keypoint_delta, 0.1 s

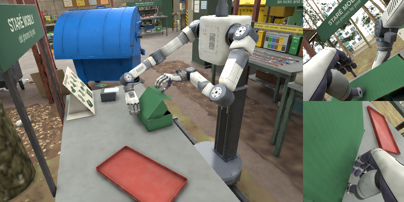R -139 639 1130, 0 100 0, 36 0 -93, 23, tips 15 28 125, 21 65 125, 4 66 125, -13 66 122, -27 68 109. L 22 490 1152, -67 68 -30, 62 73 28, 44, tips 15 -17 124, 21 -76 126, 4 -76 125, -12 -77 121, -28 -79 109. Base. Camera 1499, -3 45 89, 100 6 0

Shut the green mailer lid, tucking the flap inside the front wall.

R500500500501501496498501504t500500499i500500500r500500500l500500500 L500508497502503503496497501t499500500l501500500 B500500500
